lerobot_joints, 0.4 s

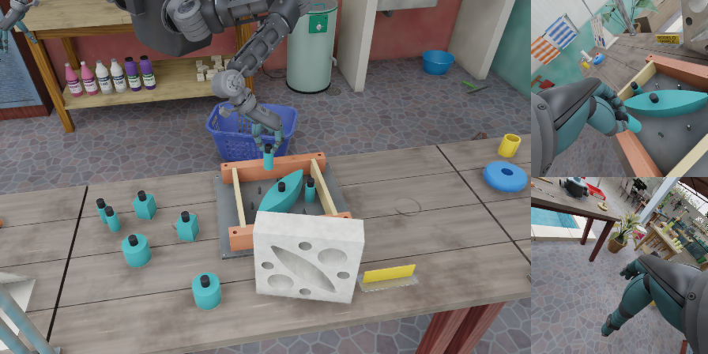R joints 10 138 -45 124 -35 10 157, 389 -514 1063, 0 0 -100, 100 0 0, 96, tips 15 -12 123, 21 106 124, 4 106 125, -13 107 122. L joints 65 134 -89 129 63 -90 131, 115 654 1013, -1 0 -100, 65 -76 -1, 14, tips 15 -32 124, 24 -61 125, 6 -61 125, -10 -43 56. Torso joints 387. Base. Camera 762 1329 1721, -51 -55 -66, -72 70 -2
{"right_j1.pos": 9.8, "right_j2.pos": 138.4, "right_j3.pos": -44.8, "right_j4.pos": 123.9, "right_j5.pos": -34.7, "right_j6.pos": 9.7, "right_j7.pos": 156.6, "right_grip.pos": 100, "right_thumb_x.pos": 14.9, "right_thumb_y.pos": -12.1, "right_thumb_z.pos": 123.1, "right_index_x.pos": 21.1, "right_index_y.pos": 105.7, "right_index_z.pos": 124.2, "right_middle_x.pos": 3.9, "right_middle_y.pos": 106.3, "right_middle_z.pos": 125.3, "right_ring_x.pos": -12.6, "right_ring_y.pos": 106.7, "right_ring_z.pos": 121.6, "left_j1.pos": 65.1, "left_j2.pos": 134.1, "left_j3.pos": -88.6, "left_j4.pos": 129.0, "left_j5.pos": 63.5, "left_j6.pos": -90.3, "left_j7.pos": 130.9, "left_grip.pos": 14, "left_thumb_x.pos": 15.4, "left_thumb_y.pos": -32.4, "left_thumb_z.pos": 124.1, "left_index_x.pos": 24.1, "left_index_y.pos": -61.1, "left_index_z.pos": 125.0, "left_middle_x.pos": 5.7, "left_middle_y.pos": -61.0, "left_middle_z.pos": 125.4, "left_ring_x.pos": -10.1, "left_ring_y.pos": -42.9, "left_ring_z.pos": 55.7, "t1.pos": 387.0, "forward.pos": 0.0, "left.pos": 0.0, "turn_left.pos": 0.0}

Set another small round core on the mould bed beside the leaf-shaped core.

{"right_j1.pos": 9.7, "right_j2.pos": 138.5, "right_j3.pos": -44.7, "right_j4.pos": 124.0, "right_j5.pos": -34.7, "right_j6.pos": 9.7, "right_j7.pos": 156.6, "right_grip.pos": 100, "right_thumb_x.pos": 14.9, "right_thumb_y.pos": -12.0, "right_thumb_z.pos": 123.1, "right_index_x.pos": 21.1, "right_index_y.pos": 105.6, "right_index_z.pos": 124.2, "right_middle_x.pos": 3.9, "right_middle_y.pos": 106.3, "right_middle_z.pos": 125.3, "right_ring_x.pos": -12.6, "right_ring_y.pos": 106.7, "right_ring_z.pos": 121.6, "left_j1.pos": 64.6, "left_j2.pos": 132.2, "left_j3.pos": -95.5, "left_j4.pos": 124.7, "left_j5.pos": 60.8, "left_j6.pos": -85.9, "left_j7.pos": 134.6, "left_grip.pos": 0, "left_thumb_x.pos": 17.1, "left_thumb_y.pos": -49.2, "left_thumb_z.pos": 118.6, "left_index_x.pos": 22.7, "left_index_y.pos": -53.3, "left_index_z.pos": 122.5, "left_middle_x.pos": 5.5, "left_middle_y.pos": -53.4, "left_middle_z.pos": 122.5, "left_ring_x.pos": -10.1, "left_ring_y.pos": -42.5, "left_ring_z.pos": 55.9, "t1.pos": 387.3, "forward.pos": 0.0, "left.pos": 0.0, "turn_left.pos": 0.0}
